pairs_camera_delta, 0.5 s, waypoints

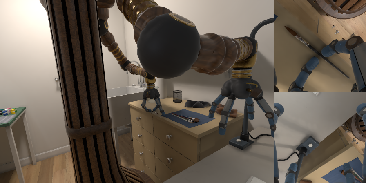R 398 123 546, 7 98 18, -50 -13 86, 195, tips 0 -110 179, 109 0 179, 0 109 179, -110 0 179. L 112 150 1049, 7 98 18, -88 14 -45, 17, tips 0 18 163, 144 0 160, 0 -18 163, -146 0 158. Base. Camera 494, -7 -98 -18

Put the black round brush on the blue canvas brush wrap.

R: position x=+0 y=+0 z=+0 thumb thumb_x=+0 thumb_y=+0 thumb_z=+0 ring ring_x=+0 ring_y=+0 ring_z=+0 | L: position x=+0 y=+3 z=+1 grip=-9 thumb thumb_x=+0 thumb_y=-5 thumb_z=+0 index index_x=+2 index_y=+0 index_z=-2 middle middle_x=+0 middle_y=+4 middle_z=+0 ring ring_x=+0 ring_y=+0 ring_z=+0
